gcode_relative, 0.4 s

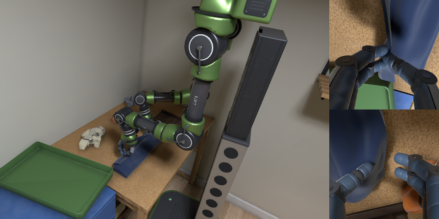R 408 -49 77, 19 -3 -98, 97 -13 19, 30, tips 0 -24 146, 12 23 147, -12 22 146. L 399 176 94, 26 -4 -96, -96 13 -26, 0, tips 0 7 145, 12 -4 147, -12 -3 146. Base. Camera -36 956 939, 25 -81 -52, -92 -37 13

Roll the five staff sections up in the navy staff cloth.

T1 G91 G1 X0.0 Y0.0 Z0.0 A0.0 B0.0 C0.0 S30.2
T2 G91 G1 X-4.5 Y0.9 Z4.4 A0.0 B-0.9 C0.0 S0.0
